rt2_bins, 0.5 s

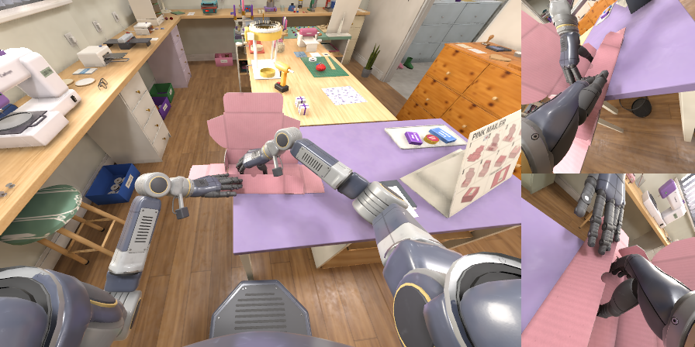R 551 16 818, 15 0 -99, 9 100 1, 78, tips 15 1 125, 20 92 126, 4 95 125, -12 95 122, -28 96 107. L 432 144 811, 5 -13 -99, -54 83 -14, 28, tips 55 -104 74, 26 -141 100, 5 -154 101, -13 -145 98, -40 -124 84. Base. Head -2 51. Camera 105 -2 1375, 63 -2 -78, -3 -100 0

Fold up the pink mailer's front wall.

0 127 128 128 128 128 128 59 128 127 128 129 131 127 128 128 128 128 128 128 128 128 128 132 128 125 134 126 131 180 128 128 128 128 128 128 127 129 129 127 127 127 129 130 131 128 128 128 128 128
